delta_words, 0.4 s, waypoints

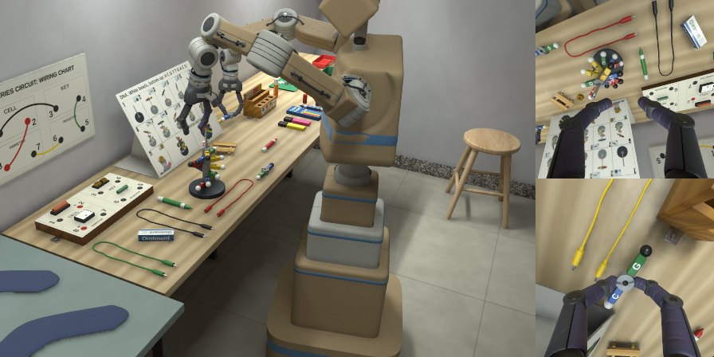R -120 864 2080, 0 100 0, 100 0 -5, 19, tips 0 -17 145, 0 18 146. L -191 668 1490, -15 98 13, -65 0 -76, 38, tips 0 28 146, 0 -27 147. Base. Camera 910, 2 49 87, 100 -3 0

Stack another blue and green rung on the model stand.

R right 12 up 83 near 33 cw 27 close 15t500522490i500468484 L right 0 open 1t500499500i500499500 B500500500
